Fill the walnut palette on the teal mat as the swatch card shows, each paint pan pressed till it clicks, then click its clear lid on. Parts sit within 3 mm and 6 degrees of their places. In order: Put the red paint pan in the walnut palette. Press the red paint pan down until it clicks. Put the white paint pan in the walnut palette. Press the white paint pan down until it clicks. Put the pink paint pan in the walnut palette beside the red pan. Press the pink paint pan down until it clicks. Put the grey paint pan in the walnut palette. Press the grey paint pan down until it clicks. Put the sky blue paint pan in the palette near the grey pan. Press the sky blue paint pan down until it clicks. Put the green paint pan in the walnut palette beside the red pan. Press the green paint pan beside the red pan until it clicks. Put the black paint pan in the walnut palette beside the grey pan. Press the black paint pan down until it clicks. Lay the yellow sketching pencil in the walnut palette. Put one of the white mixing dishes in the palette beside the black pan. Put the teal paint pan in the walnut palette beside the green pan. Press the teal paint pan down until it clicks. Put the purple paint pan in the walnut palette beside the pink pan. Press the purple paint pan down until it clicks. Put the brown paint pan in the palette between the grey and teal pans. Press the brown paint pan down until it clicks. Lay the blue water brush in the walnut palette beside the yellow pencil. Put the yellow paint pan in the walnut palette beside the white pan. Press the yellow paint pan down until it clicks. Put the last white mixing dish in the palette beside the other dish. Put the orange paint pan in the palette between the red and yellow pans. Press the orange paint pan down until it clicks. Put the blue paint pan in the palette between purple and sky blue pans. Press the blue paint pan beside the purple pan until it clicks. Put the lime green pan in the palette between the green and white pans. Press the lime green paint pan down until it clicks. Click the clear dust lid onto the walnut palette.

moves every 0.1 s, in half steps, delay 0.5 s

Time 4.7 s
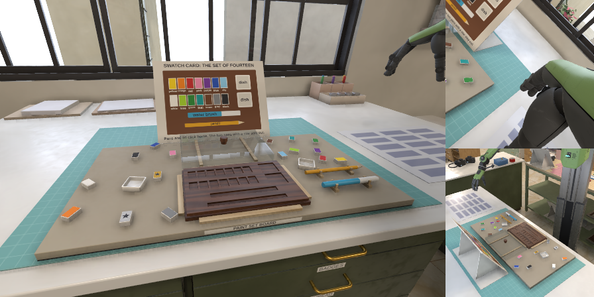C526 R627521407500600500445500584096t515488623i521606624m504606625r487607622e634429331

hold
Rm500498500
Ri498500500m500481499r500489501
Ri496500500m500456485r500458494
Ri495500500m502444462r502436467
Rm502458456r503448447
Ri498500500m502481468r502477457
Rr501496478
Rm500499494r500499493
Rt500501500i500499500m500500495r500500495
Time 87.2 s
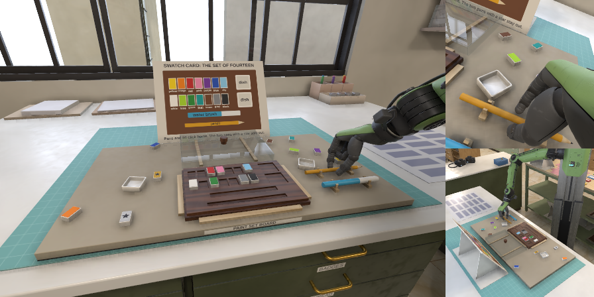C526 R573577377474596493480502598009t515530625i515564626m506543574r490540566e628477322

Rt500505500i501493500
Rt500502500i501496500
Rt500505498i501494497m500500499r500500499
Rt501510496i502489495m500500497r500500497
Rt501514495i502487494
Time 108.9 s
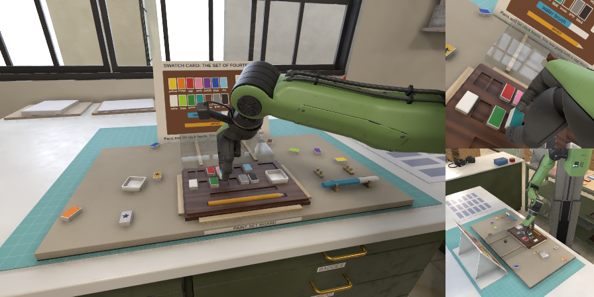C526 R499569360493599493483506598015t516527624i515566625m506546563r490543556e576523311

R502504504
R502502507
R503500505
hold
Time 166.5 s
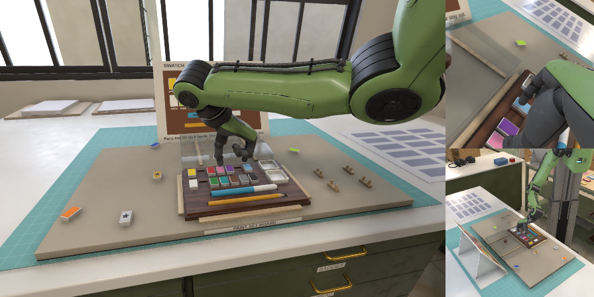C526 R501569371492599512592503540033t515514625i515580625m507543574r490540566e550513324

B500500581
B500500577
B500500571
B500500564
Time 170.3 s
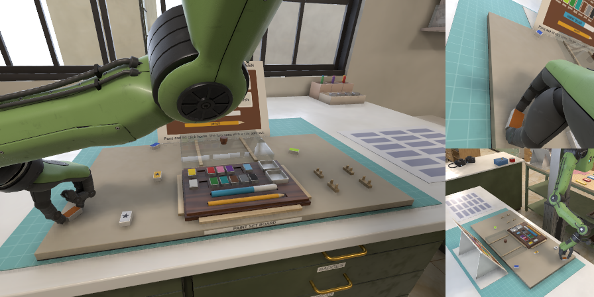C526 R424578335495600505529497596015t515525624i515566625m507543573r490540564e491509312

R510504503500480503500
Rm500500497r500501498
R497500497
hold
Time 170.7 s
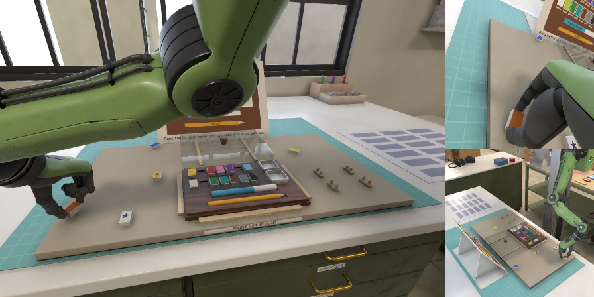C526 R425574336493600507524495597014t515525624i516565625m507543569r490540561e494509314

R500500500m500501498r500501499
B500500490
B500500472
R503500503m500501499r499501499 B500500453
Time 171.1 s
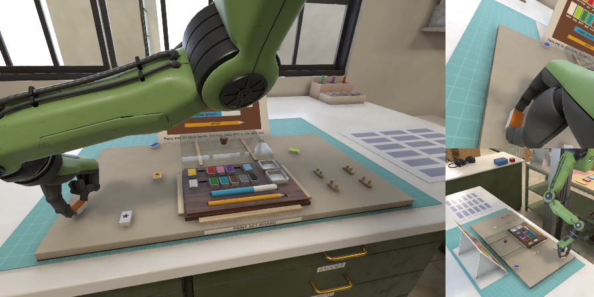C526 R427575337490599506513495599014t515525624i516565625m507544566r490541558e499508318

B500500442
B500500441
B500500449
B500500467
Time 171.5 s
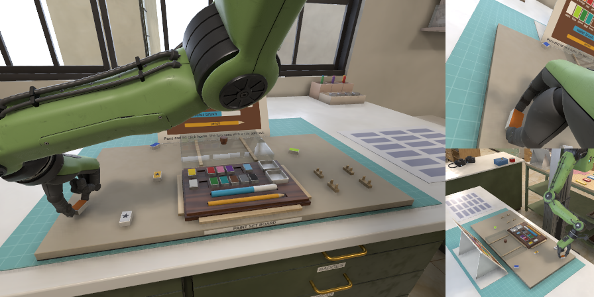C526 R428575338491599507515495599015t515525624i516565625m507544563r490542557e500508318

hold
R495500496
R497500497
hold
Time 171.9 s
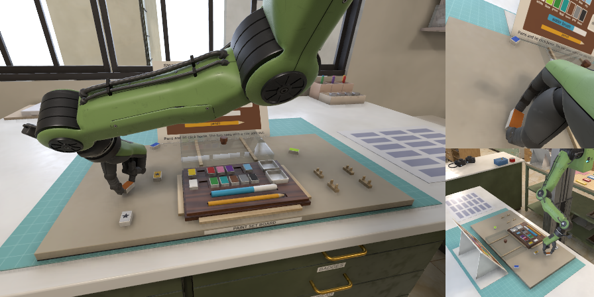C526 R447575356492599508530495595015t515525624i516565625m507545563r489543556e513508324

hold
R509484502505492507500
R516470503508482512500
R532466506511476515500
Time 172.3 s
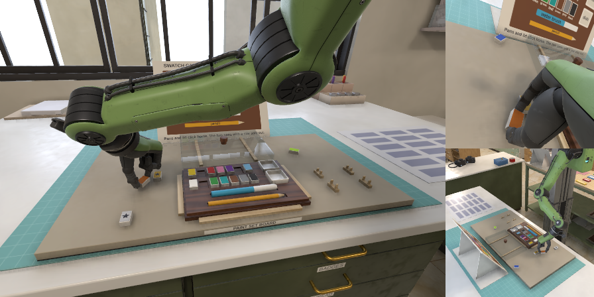C526 R451575360492599508534495594015t515525624i516565625m507545563r489543556e518508326

R549472510510472516500
R568482516507470514500
R583490520505470510500
R590494524500470503500
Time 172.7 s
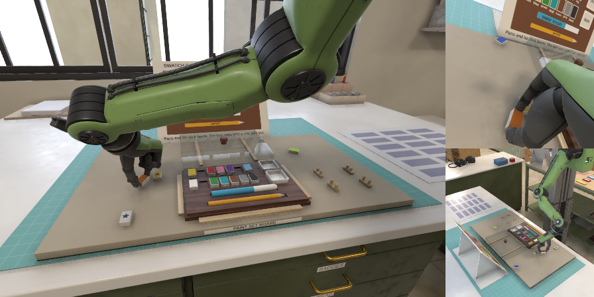C526 R452573360489599510531494595015t515525624i516565625m507545563r489543556e520507327

R589498525494470500500
R581504525488472495500
R568508521482476493500
R550512516480480493500t502512497
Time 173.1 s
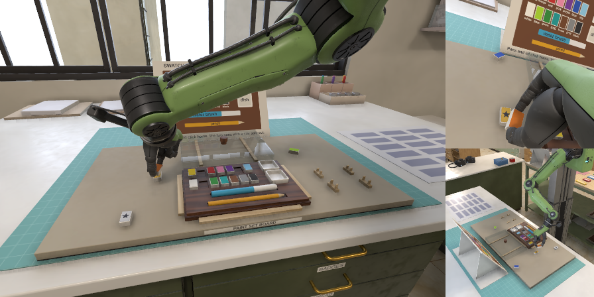C526 R463568363477596513512490599015t515525624i516565625m507545563r489543556e535496338

R533516510480484493500
R522510505485490496500
hold
hold
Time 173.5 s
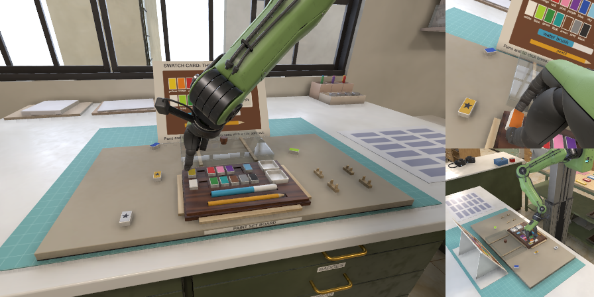C526 R479568368476597503491495600015t515525624i516565625m507545563r489543556e542471352

hold
hold
hold
hold
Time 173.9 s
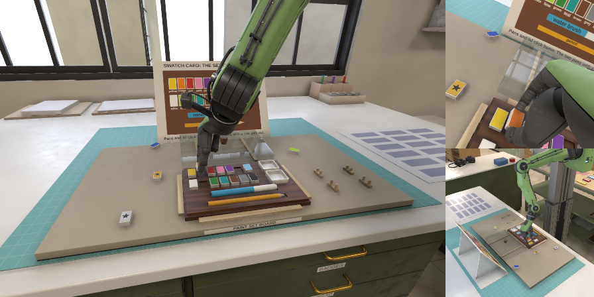C526 R485570369479597489482507598015t516526624i516566625m507545563r489543556e535459357

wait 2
R503508500
R503518497
R503520497502498501500
R501514498
R499508502
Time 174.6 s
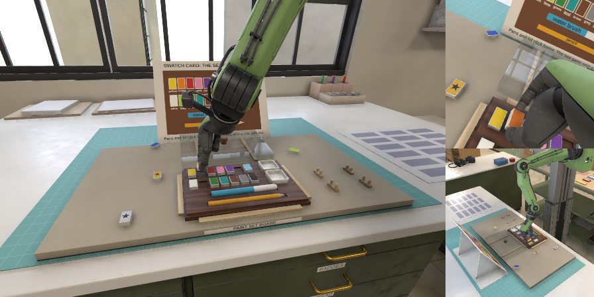C526 R486570369480597489482507598015t516526624i516566625m507545563r489543556e534458357

R499504504
R502504507
R503502505
hold
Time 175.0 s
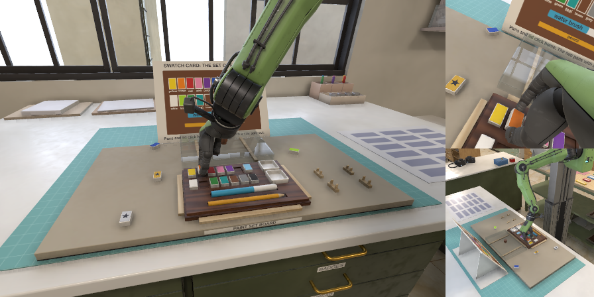C526 R486573369479597489481507598015t516526624i516566625m507545563r489543556e540463355

hold
R502500501
hold
Rt500510498i501491498
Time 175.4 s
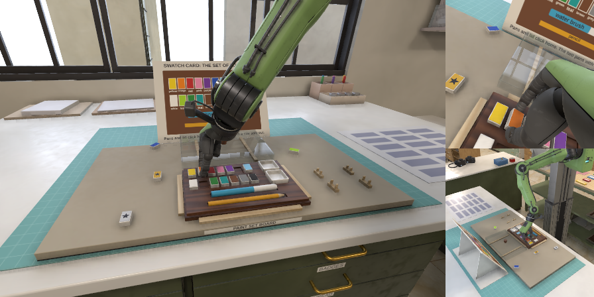C526 R486574370479597489481507598015t516525624i516565625m507545563r489543556e542465354

Rt500503499i500497499
Rt500499500i500501500
Rt500498500i500502500
Rt500497500i500504500
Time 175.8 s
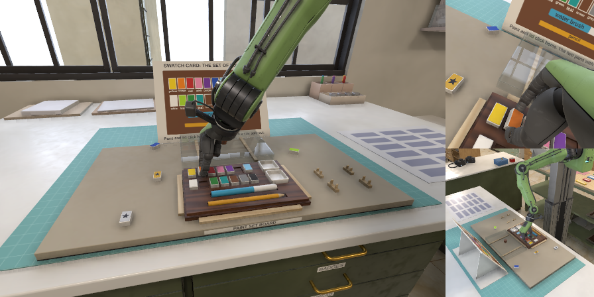C526 R486574370479597489481507598015t516525624i516565625m507545563r489543556e542465354

hold
hold
Rt500501500
R500496500
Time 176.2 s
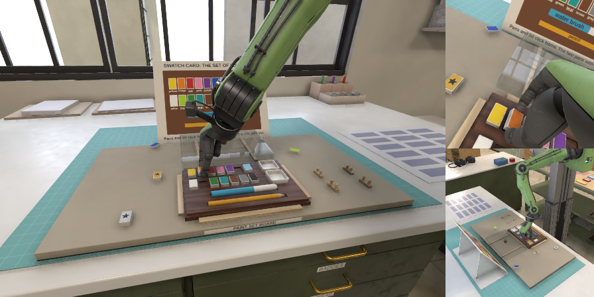C526 R486574370479597489481507598017t516524624i516565625m507545563r489543556e542465354

R500484500500502500500
R500474494498504499500i500502500m500499503r500499503
R497476469496506502500t499500500m500498507r500499505
R500488448492510504500m500498507r501499505
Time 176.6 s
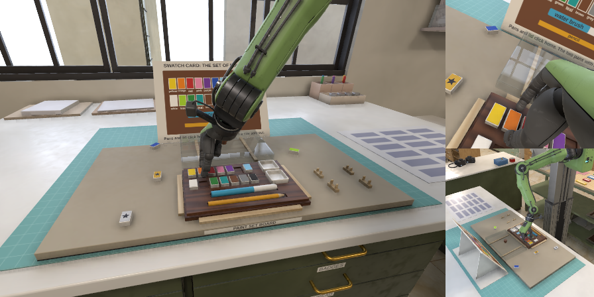C526 R486574370479597489481507598021t516521624i516569625m507545563r489543556e542465354

R502500457490508505500i499501500m500499507r501499505
R504510485492502504500m499500505r501499505
R504522501496498502500r500499504
R505526504499496502500
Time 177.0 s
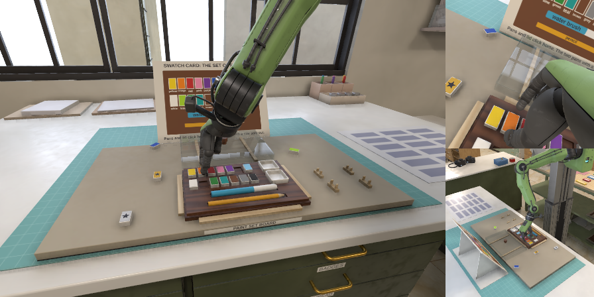C526 R486571370479597489482507598021t516522624i516570625m507545563r489543556e537460356

R501520498499498502500i500502501
R501512496r500500501
R500492494501504498500i499505502
R498474496507506495500i499505502
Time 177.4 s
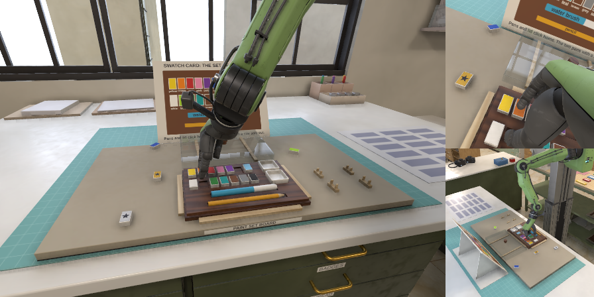C526 R486570363476596485487512598021t516522624i515571625m507543572r490541563e537459356

R498474499508506496500
Ri500499500m500500501
R505496497500500500500
R504498498
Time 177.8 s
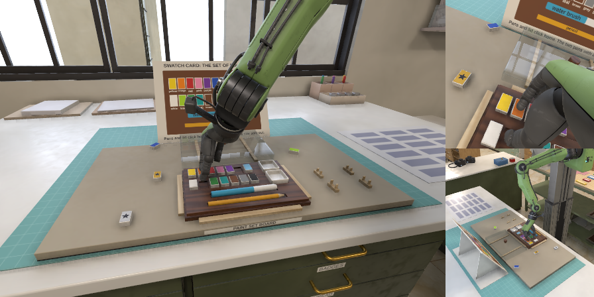C526 R487572363475596486486511598020t516522624i516569624m506543573r490540566e541463355

hold
B500500498
B500500490
B500500477
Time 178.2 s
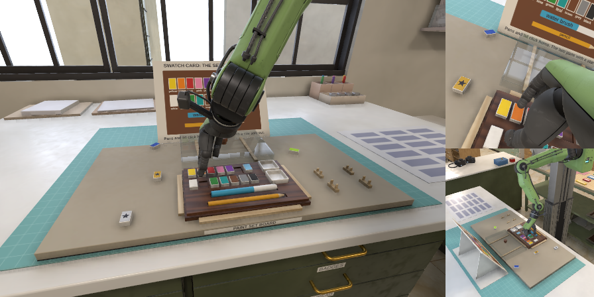C526 R486568363477597491489507599022t516522624i515574626m506543574r490541566e536458357

B500500470
B500500475
R502500501
R497500500
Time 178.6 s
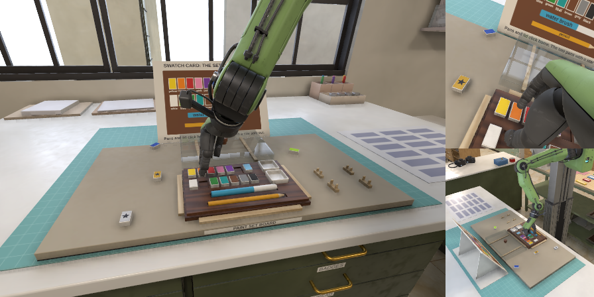C526 R487568363477597490489507599021t516522624i515573626m506543574r490541566e536458357

hold
hold
hold
hold
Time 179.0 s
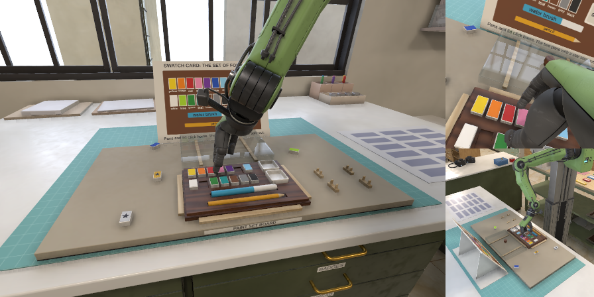C526 R496568367476597492495507600021t516522624i515573626m506543574r490541566e544458357

hold
hold
R481494513512506502500t500497500i500501500
R461490530525514505500
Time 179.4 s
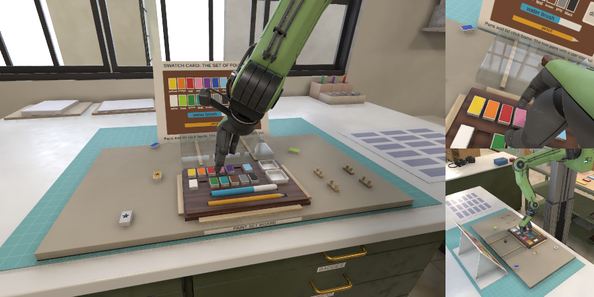C526 R496568367476597492496507600021t516522624i515573626m506543574r490541566e544458358

R444488544529518506500
R431490554525520505500
R420490563521520503500
R417492566517520501500
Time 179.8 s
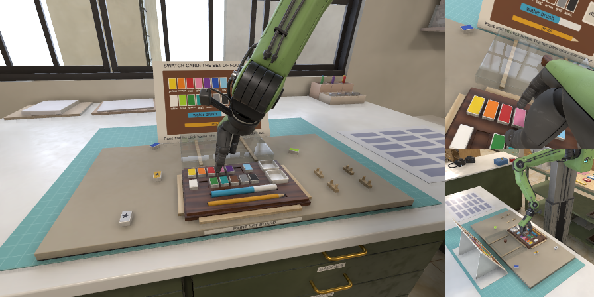C526 R496568367476597492496507600021t516522624i515573626m506543574r490541566e544458357

R419492568513520500500
R420494569508522499500
R421494572504522498500
R422494573500522497500
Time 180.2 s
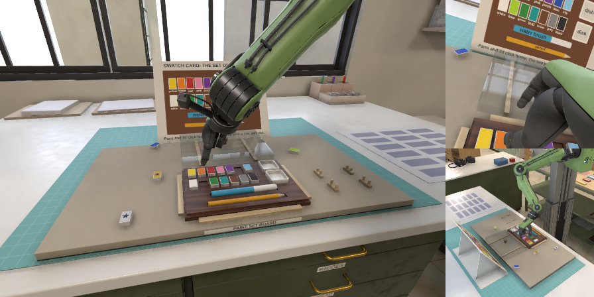C526 R486566376473596511507490599025t515519624i515574626m506543574r490541566e549472352

R428492570496522499500
R433488566491520498500
R442482559488518498500
R452478551487518500500
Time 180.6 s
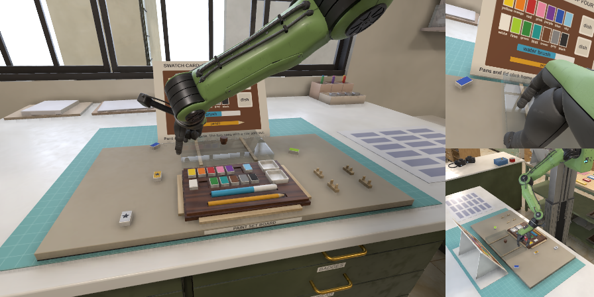C526 R469566390476594524521481596025t515519624i515574626m506543574r490541566e540490344

R460474544486516501500
R469474537485512503500
R483482520490506502500
hold
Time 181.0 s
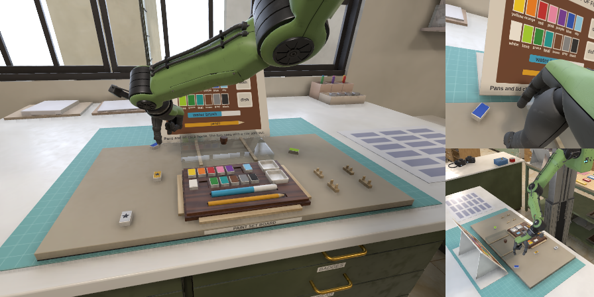C526 R454566403482596523535484592025t515519624i515574626m506543574r490541566e517497338

hold
hold
hold
hold
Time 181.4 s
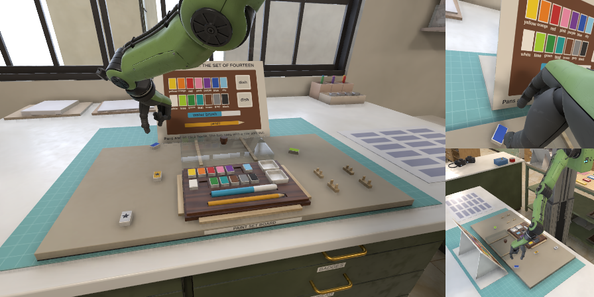C526 R445561412484598514545494589025t515519624i515574626m506543574r490541566e494490336

hold
hold
hold
R500504500
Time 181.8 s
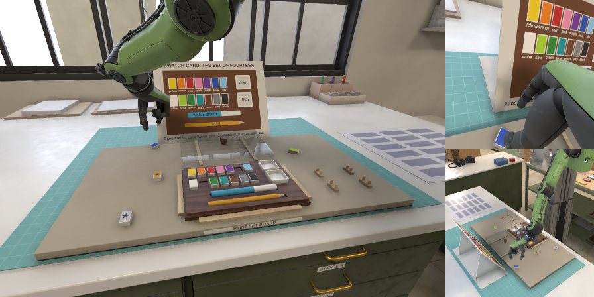C526 R445560413484598513546496589025t515519624i515574626m506543574r490541566e492489336

R498516499e496514499
R498534499e496532499
R498550499e496544499
R499556502e496546499
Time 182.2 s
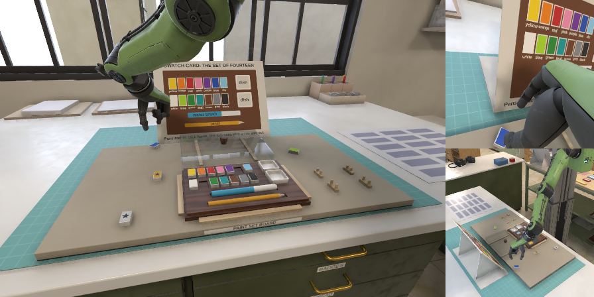C526 R444560413484598513546496589025t515519624i515574626m506543574r490541566e493489336

R499554502e496546499
R498548499e498546499
R498536499e502546501
R500520500e503532503
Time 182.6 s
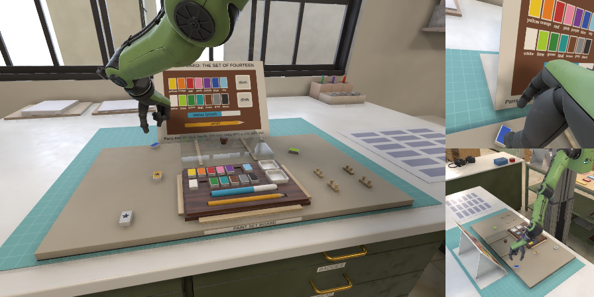C526 R445564413483598513545496589025t515519624i515574626m506543574r490541566e492492336

hold
hold
R501500498
hold
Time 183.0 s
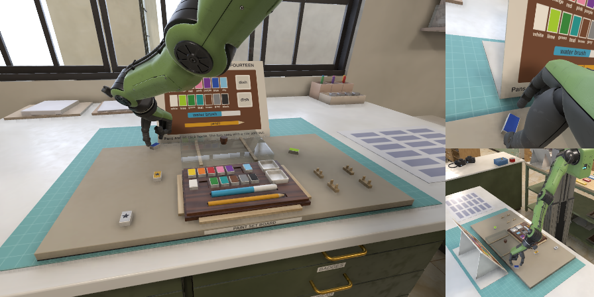C526 R444575413483598513545497589025t515519624i515574626m506543574r490541566e492502336

Rt500502500i500497499
Rt500510500i500494499
Ri500495500
Rt500504500
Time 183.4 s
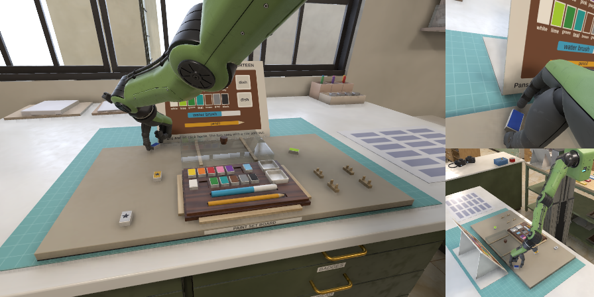C526 R444577413483598513546496589025t515519624i515574626m506543574r490541566e492506336

Ri500496500
Rt500502499i500496499
Rt501508498i501492498m500500498r500500497
Rt501513497i501490497m500500497
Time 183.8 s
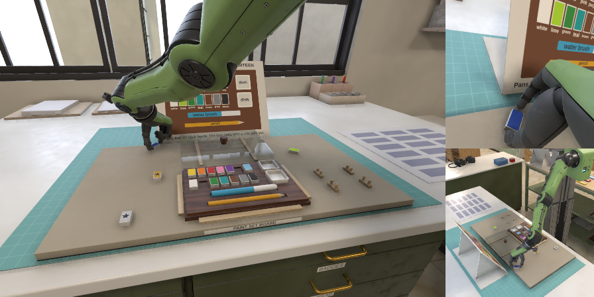C526 R444577413483598513545496589018t515524624i515571625m506543574r490541566e492506336

Rm500500497r500500497
R498486499500502497500t500512497i501489497m500500497r500500497
R498468499502502494500m500500497r500500497
R498450496508498491500t501512497m500500497
R499440492510494488500m500500497r500500497
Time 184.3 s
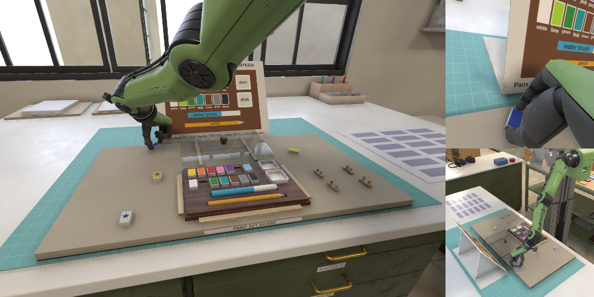C526 R444577413483598513545496589014t515526624i515568625m506543574r490541566e492506336

R502430486513490488500
R503430481516488487500m500500497r500501497
R503450484512490492500
R501478493505494497500m500500497r500501498
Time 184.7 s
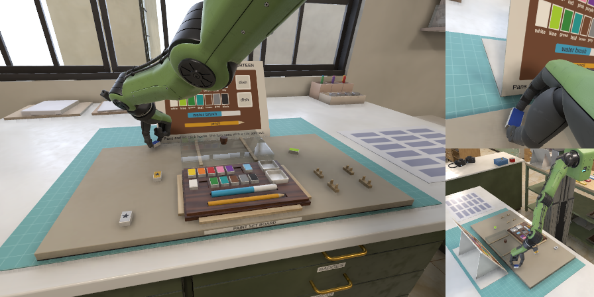C526 R444575413485598514546494589013t515528624i515568625m506543570r490541561e493506337

hold
hold
Rm500501499r500501499
hold
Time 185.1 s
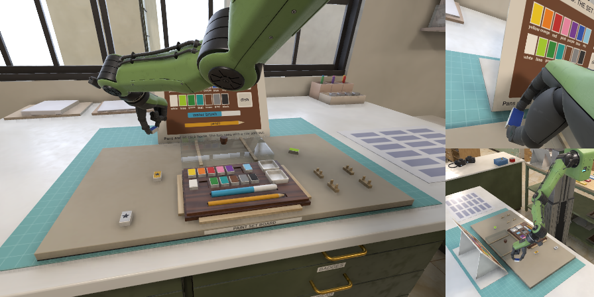C526 R445561411493597523540482590013t515528624i515568625m506543566r490541558e503507341

R501492498
R500478500e500482500
R500462500e500462500
R501454498e500452500
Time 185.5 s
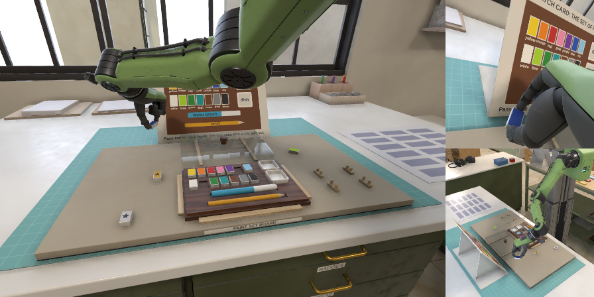C526 R445558410493597525537479591013t515528624i515568625m506543564r490542556e505506342

R503460497e501460498
R501474498e500474500
hold
hold
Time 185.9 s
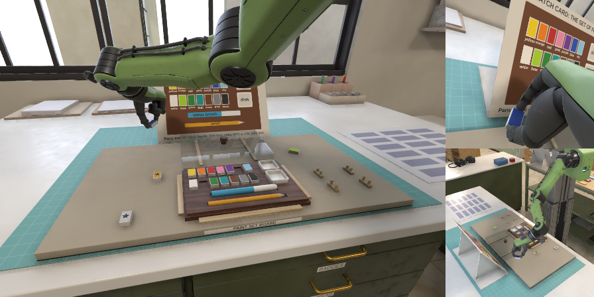C526 R445557410494597525537479590014t515528624i515568625m506544563r490543556e505505342

hold
hold
hold
B500500497
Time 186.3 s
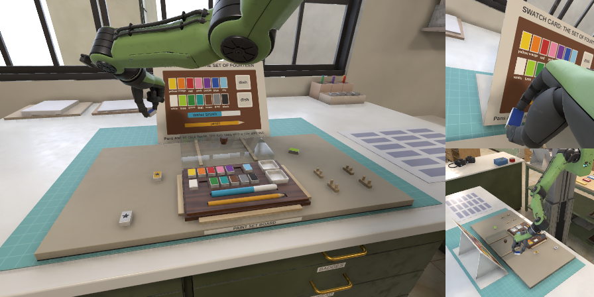C526 R445549410493597525537479591014t515528624i515568625m506544563r490543556e505497342

B500500485
B500500468
R505500504 B500500451
B500500439
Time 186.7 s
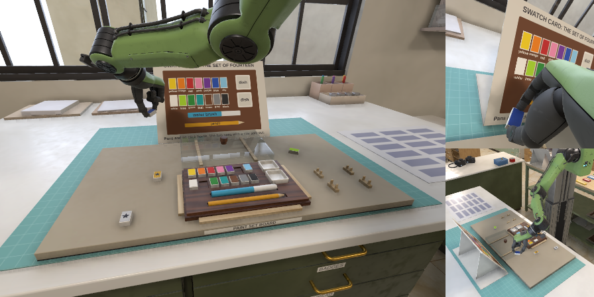C526 R445549410493597525537479591014t515528624i515568625m506544563r490543556e505497342

B500500431
R501500498500500500500 B500500430
B500500434
B500500444
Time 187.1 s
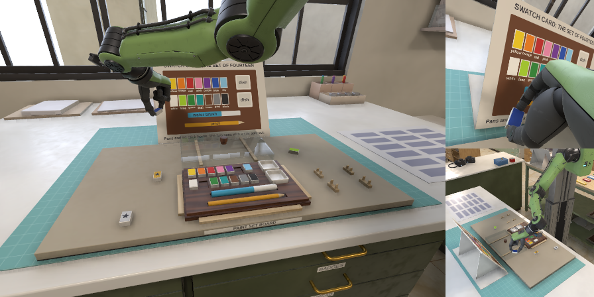C526 R452549414495597525541479589014t515528624i515568625m506544563r490543556e509497343

R498498499 B500500457
B500500475
R497498497
R494498498
